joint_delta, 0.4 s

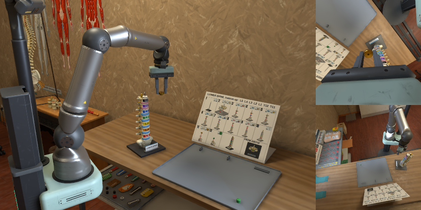R joints 24 15 41 92 -11 77 -51, 511 73 356, 0 -1 -100, -94 35 0, 27. Torso joints 476. Base. Camera -198 -1058 754, 49 81 -33, 85 -52 -1

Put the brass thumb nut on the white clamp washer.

R414505531450496550551473 B500500500
